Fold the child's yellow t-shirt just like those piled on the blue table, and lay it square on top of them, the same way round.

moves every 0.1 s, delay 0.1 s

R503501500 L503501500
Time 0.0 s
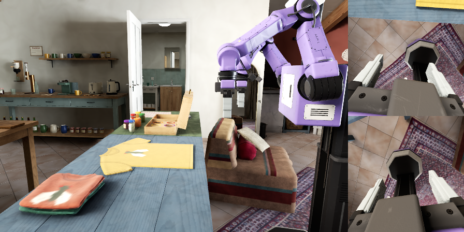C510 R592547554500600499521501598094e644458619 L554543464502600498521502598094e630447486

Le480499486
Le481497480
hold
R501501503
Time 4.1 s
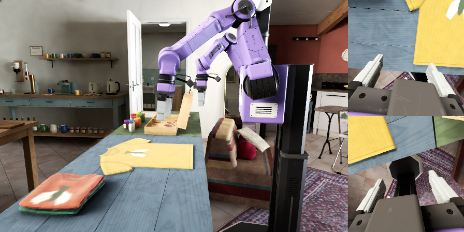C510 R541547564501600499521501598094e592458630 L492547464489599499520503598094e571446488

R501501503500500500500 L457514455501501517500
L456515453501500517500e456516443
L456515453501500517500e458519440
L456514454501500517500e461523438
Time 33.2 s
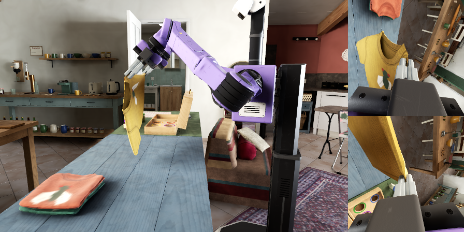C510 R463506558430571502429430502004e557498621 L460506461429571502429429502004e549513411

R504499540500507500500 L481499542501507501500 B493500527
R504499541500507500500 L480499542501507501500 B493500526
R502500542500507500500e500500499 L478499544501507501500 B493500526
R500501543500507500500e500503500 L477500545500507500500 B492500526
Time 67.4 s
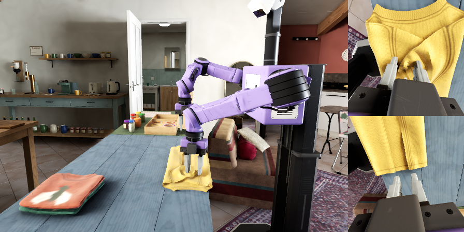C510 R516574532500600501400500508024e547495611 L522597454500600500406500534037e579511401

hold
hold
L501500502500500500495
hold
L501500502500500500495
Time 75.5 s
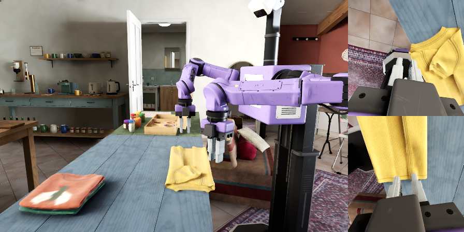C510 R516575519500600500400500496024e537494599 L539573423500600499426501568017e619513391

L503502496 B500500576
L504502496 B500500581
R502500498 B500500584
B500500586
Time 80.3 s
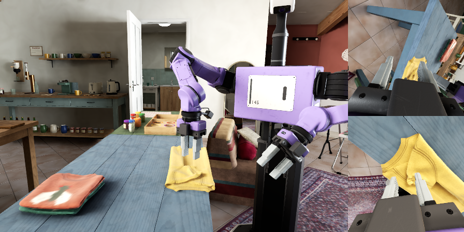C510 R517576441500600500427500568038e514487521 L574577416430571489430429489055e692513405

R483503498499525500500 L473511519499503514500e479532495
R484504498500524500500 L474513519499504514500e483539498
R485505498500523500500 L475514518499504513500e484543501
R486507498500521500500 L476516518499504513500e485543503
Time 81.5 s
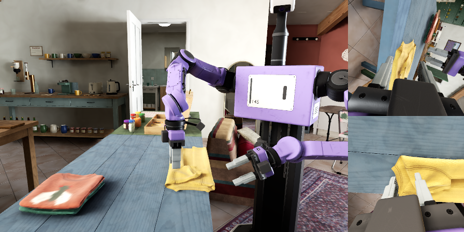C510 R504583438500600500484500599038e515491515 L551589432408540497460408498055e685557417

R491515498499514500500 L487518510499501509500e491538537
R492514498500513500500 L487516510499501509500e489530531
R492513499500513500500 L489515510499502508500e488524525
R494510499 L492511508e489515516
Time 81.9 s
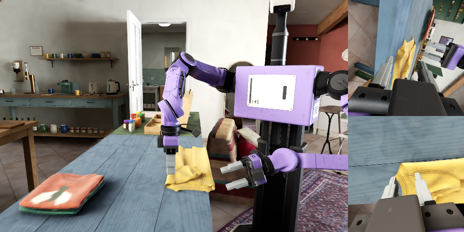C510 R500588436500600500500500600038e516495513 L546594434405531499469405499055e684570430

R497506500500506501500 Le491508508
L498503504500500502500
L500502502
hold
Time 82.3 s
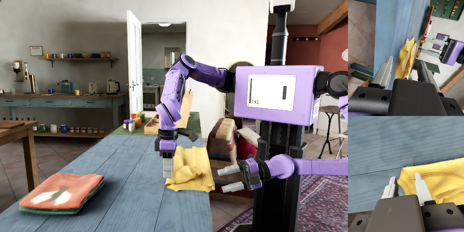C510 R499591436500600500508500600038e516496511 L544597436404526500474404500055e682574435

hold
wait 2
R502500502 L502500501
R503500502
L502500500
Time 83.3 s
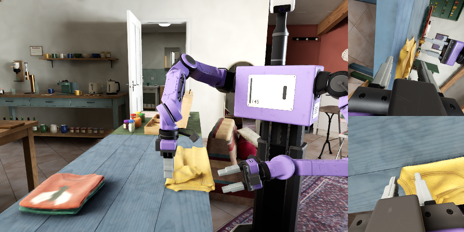C510 R499590436499600500508500600038e516496511 L544597436403526500474403500055e683575435

hold
L501500502
L501500504500501500500
L501499507500503501500
L500498511500505501500e493495490
L500497514501507502500e493495490
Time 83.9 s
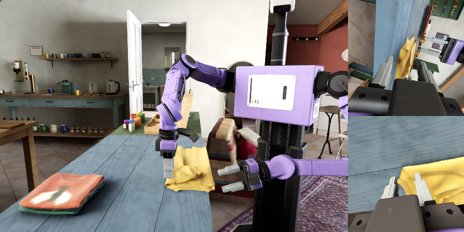C510 R499590436499600500508500600038e516496511 L544597437403525501475403500055e683574435

L500495517501508503500e492495490
L500493518502509504500e492494488
L499490519502509505500e492493487
L499488519502508506500e491492485
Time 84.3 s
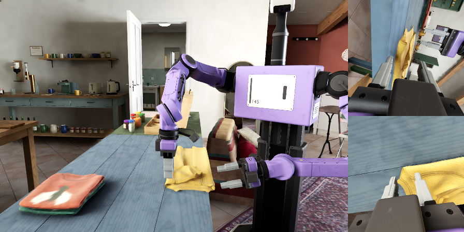C510 R499591436499600500508500600038e516496511 L544595441403523509477403501055e682574434

R501500502 L499486517502507507500e491491485
L500485514502506508500e491490484
L500484510502504508500e491489483
L499484506502502508500e491489483
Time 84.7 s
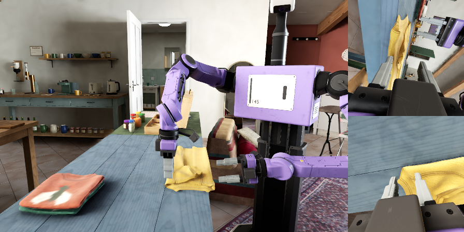C510 R499590436499600500508500600038e516496511 L543591446403515517484401500055e682572431

L498486501502499507500e490488482
L498491495501496505500e490488482
L499497489500494502500e491487482
L500502486499492499500e491488484
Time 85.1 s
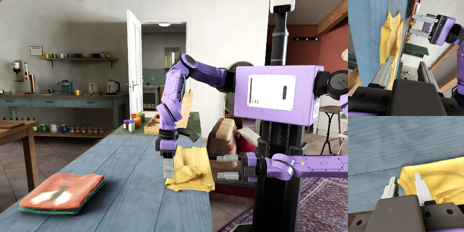C510 R499590436499600500508500600038e516496511 L543587445402508517492400498055e681570428

L500506484499491497500e492491488
L501510485498492495500e493495493
L502515486498492493500e494496494
L503517487498494492500e494495494
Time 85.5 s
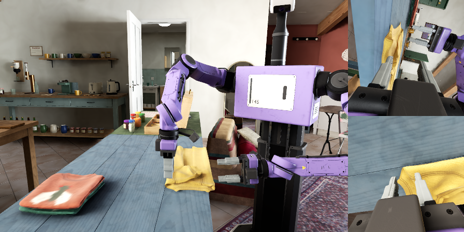C510 R499591436499600500508500600038e516496511 L543589440401511508489401498055e680566424

L504519488498494491500e494495494
L505518490498496491500e494495494
L505517493498497491500e494495494
L505514495499498493500e494496494
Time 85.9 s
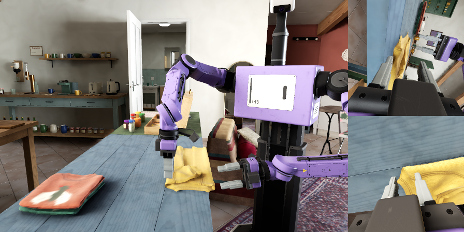C510 R499591436499600500508500600038e516496511 L544594436402520502480402499055e680565422

L504511497499499495500e494497495
L503507499499499497500e494498496
Le494498497
hold
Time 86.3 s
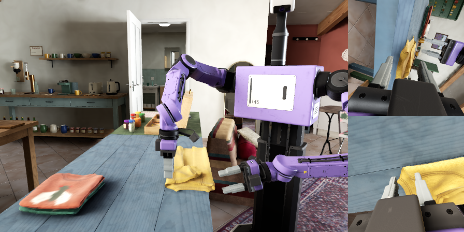C510 R499591436499600500508500600038e516496511 L545597435403525500475403500055e680564421

hold
hold
R501506500 L496502501501500499500
R502512499499500499500 L491503502
R502518499 L487504502
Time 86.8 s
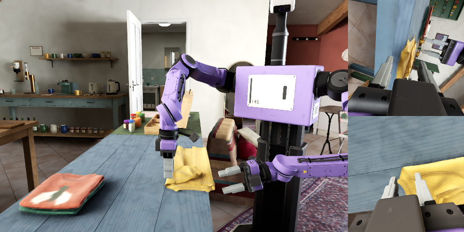C510 R499591436499600500508500600038e516496511 L544598435403526500474403500055e679564421

R501520499 L485504502
R501521501500500500500 L484504502
R501520501 L484503503
R502518502 L486504503
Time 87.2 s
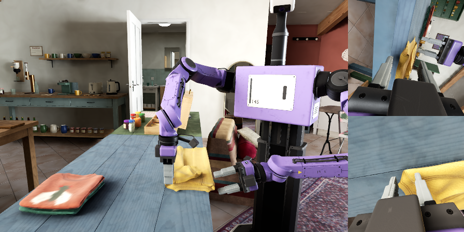C510 R499596435501600500508500600038e517500509 L540598435404526500474404499055e675564421

R501515502 L487503502
R501510504 L489502502
R501506506 L492501502
R502504508 L495501502
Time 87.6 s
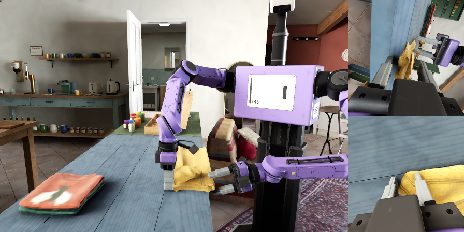C510 R499601435500600500508500600038e517503508 L535599436404526500474404499055e670565421

R502504508
hold
hold
R501504504
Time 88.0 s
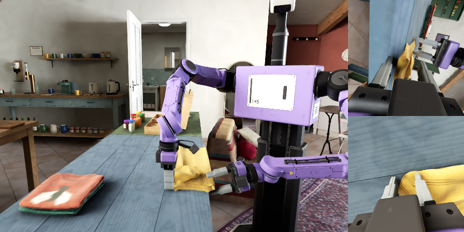C510 R500601436500600500508500600037e517502509 L534599436404526500474404499055e668565421

hold
hold
R501504507500500500495 L501501500500500500495
R502504510
R502503510499500500495 L500501500500500500495
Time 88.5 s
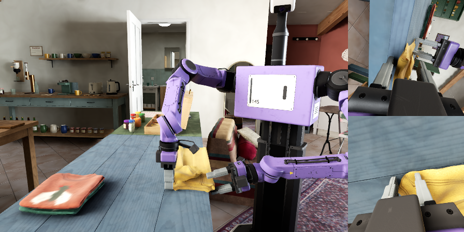C510 R500601437500600500508500600033e517502509 L534599436404526500474404499050e668565421

L500501501
R501504505500500500495 L500501501500500500495
hold
R501504502500500500495 L500501501500500500495
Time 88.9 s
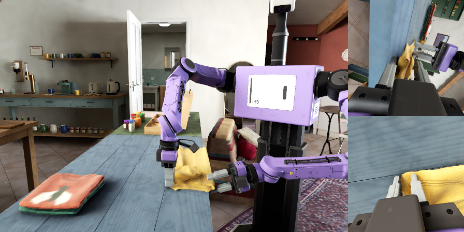C510 R500601439500600499508501600022e516500511 L534599436404526500474404499040e669565421

hold
R501504502500500499495 L500501500500500500495
hold
R501504501500500499496 L501501500500500500495
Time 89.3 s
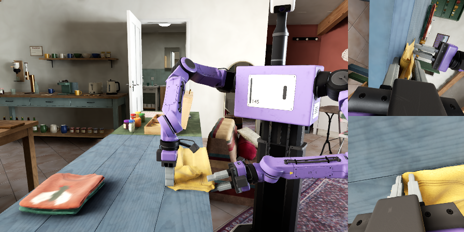C510 R500601439500600500508500600013e516500511 L534599436404526500474404499030e668565421

hold
R501504501499500500497 L500501501500500500495
hold
R501504501500500500497 L500501501500500500495
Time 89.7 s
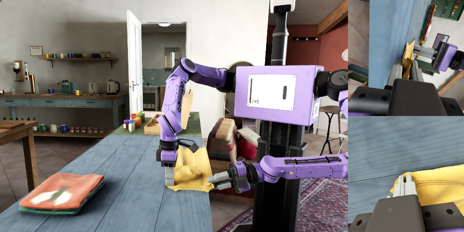C510 R500601439500600500508500600004e516500511 L534599436403526500474403499020e669565421

R501504501500500500500
L501501500500500500495
hold
L500501500500500500497
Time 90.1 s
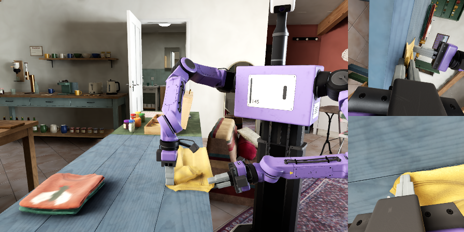C510 R500601439500600500508500600000e516500510 L534599436403526500474403499009e669565421

hold
L500502500500500500497
hold
R501499501
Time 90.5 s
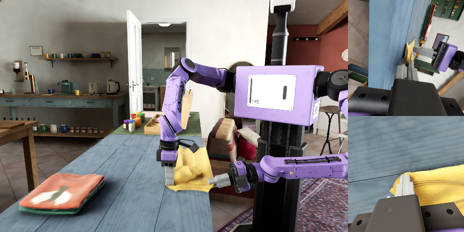C510 R500601439500600500508500600000e516500510 L534599436403526500474403499004e669565421

R500493501501500500500e501508496 L500501501500500500505
R500487499503500499500e503509493
R500483496505500499500e507511488
R501484496505500499500e508512486 L501500501
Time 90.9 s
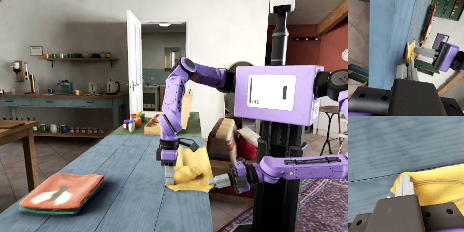C510 R500600439500600501508499600000e516500511 L534599436403526500474403499004e669565421

R502490497504500500500
hold
R501499501
hold
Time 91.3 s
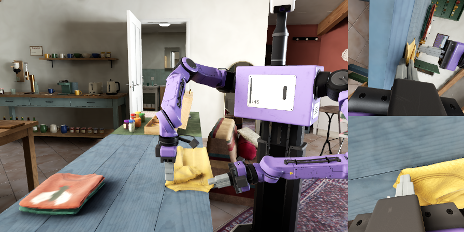C510 R500596437501600505508494600000e517500509 L534599436403526500474403499004e669565421

hold
R501500502500500500532
hold
hold
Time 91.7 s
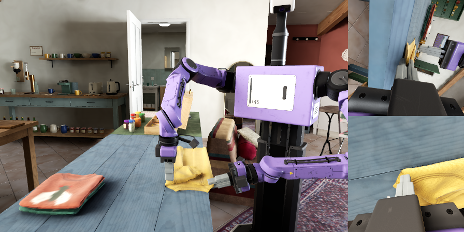C510 R500595437501600506508494599013e517500508 L534599436403526500474403499004e669565421

hold
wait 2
R502505503
R502510505501500500500
R502514505
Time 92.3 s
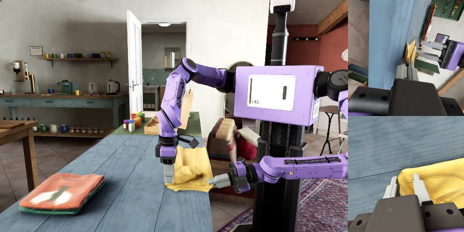C510 R500596437501600506508494599032e517500508 L534599436403526500474403499004e669565421

R502515504
R501514502
R501512502
hold
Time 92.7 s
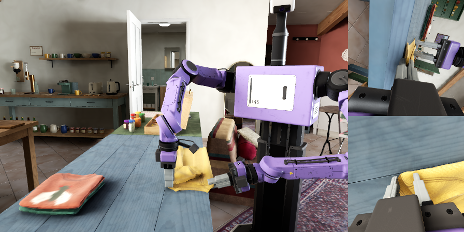C510 R500600438501600507508493599032e518503508 L534599436403526500474403499004e669565421

R502505502
L501501501
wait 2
R502503504501500500495
R502503506503500500500
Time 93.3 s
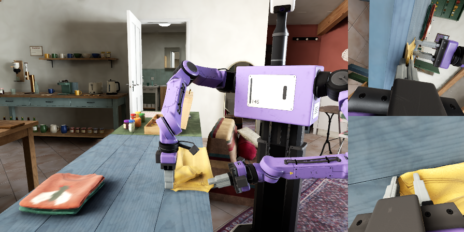C510 R500601438501600507508493599032e518504507 L534599436403526500474403499004e669565421

R502503507503500500495
R502503507503500500500
R501503506502500500495
hold
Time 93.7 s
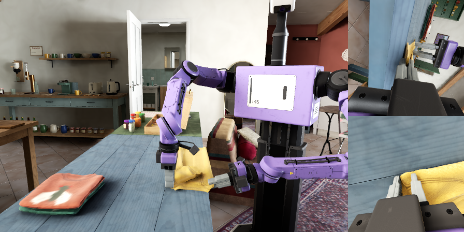C510 R500601439501600509508491599023e518503507 L534599436403526500474403499004e669565421

R501504504501500500495
hold
R501504503500500500495
hold
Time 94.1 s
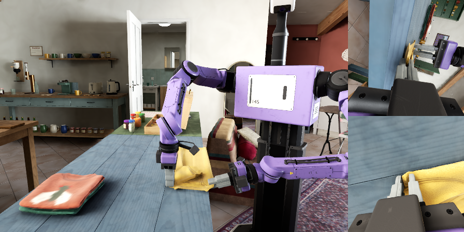C510 R500601439501599510508490599015e518504507 L534599436403526500474403499004e669565421

R501504503500500500497
hold
R501504502500500500497
hold
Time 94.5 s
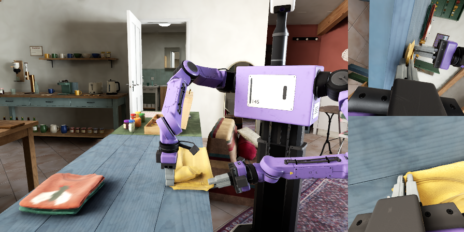C510 R500601439501600510508490599008e518503507 L534599436403526500474403499004e669565421

hold
hold
R501504502500500500497
R501500502 L500498500498500500500
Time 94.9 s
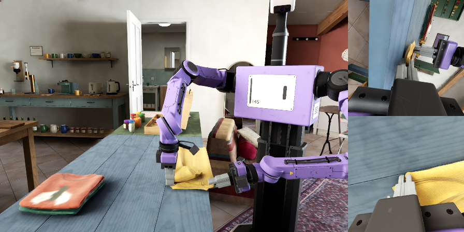C510 R500601439501600510508490599002e518503507 L534599436403526500474403499004e669565421

R501494503 L500494501495501500500
R501487503500500500505 L500489501491502500500
R501482503 L501485502488503500500
R501479504 L501481503487504501500
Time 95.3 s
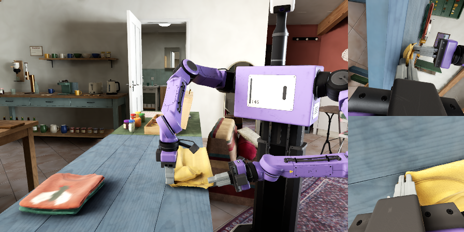C510 R500599439502600510508490599003e518502507 L534597436403526500474404505004e668564420

R501478505e498496503 L502480504485504501500e494486489
R501477507499500500500e497495504 L501478506485505502500
R501476508e496494506 L501477507483505502500
R501475510498500500500 L501476509483505503500
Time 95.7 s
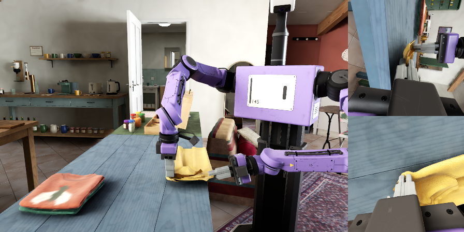C510 R500592441501600509508491599003e517498510 L534591437403525500475405520004e668560416

R502474511 L501475511481505503500
R501473513498500501500 L502475512481505504500
R502473515498500501500 L502474515480506504500
R501473516497500501500 L502474516480506505500
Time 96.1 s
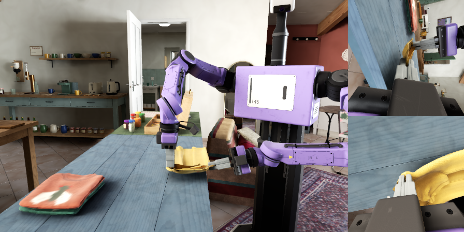C510 R500584443501600507508493599003e516491515 L534583440402522500480410540004e667556413

R502473518497500500500 L502474518479506505500
R502474520497500500500e494488522 L502474520479506506500
R502474522496500500500 L502475522479505506500
R502476524496500500500 L502476524479505506500
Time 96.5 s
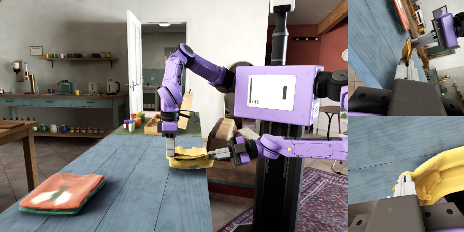C510 R500576448501600504508496600003e515484522 L534575445402517502488420559004e665552411

R502477525496500500500 L502477525479505507500
R502478526496500500500 L502479526479505506500
R503480526496500501500 L502480526480505507500e488497499
R503481526495500501500 L502482527480504506500e487498500
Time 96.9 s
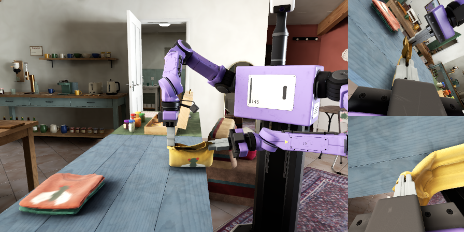C510 R501569456500600499508501600003e513479533 L535568452401512504496435576004e663549409

R503483527495500501500 L502484527481504506500
R502485527495500500500 L502485527482503506500
R502487526496500500500 L502487526482503505500
R502489525496500500500 L503489526483503505500
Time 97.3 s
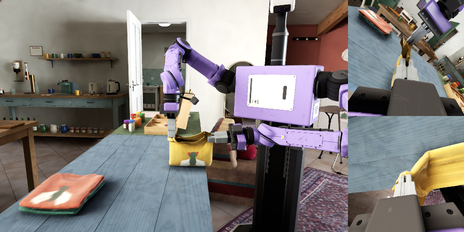C510 R501564463500600493508507599003e512475545 L535563460400507506502451587004e659549409

R502490524496500500500e497503525 L502490524484503504500
R502491523496500501500e497505524 L503492523486503504500
R502492522496500501500 L502492522487502504500
R502494518 L502495518490502503500
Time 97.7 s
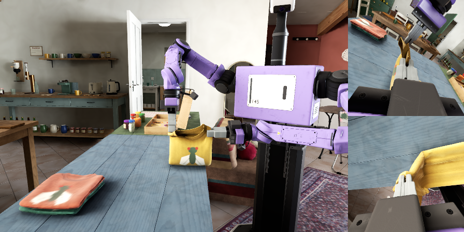C510 R501560470499599489508511599003e512474556 L535560467400503508507466594004e655548409

L502497512493501502500
hold
hold
hold
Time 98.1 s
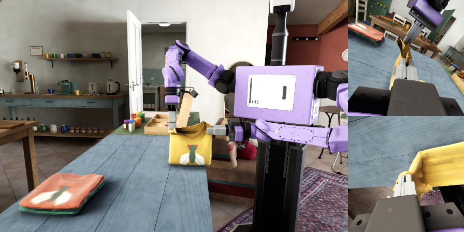C510 R501559474499599487508513599003e512475562 L536559471400502509508474596004e652547410

hold
hold
hold
hold
hold
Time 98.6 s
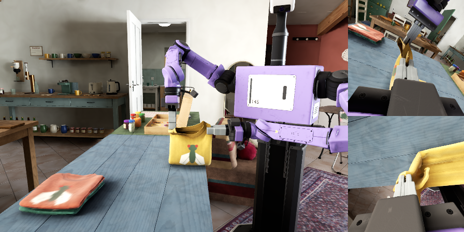C510 R501559473499599487508513599003e512475562 L536559471400502509508474596004e652547410

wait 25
R501500500 L501500500
R501500499 L501500499 B499500498
R500500497500499500500 L500500497 B498500495
R500500496 L500500497500499500500 B497500492
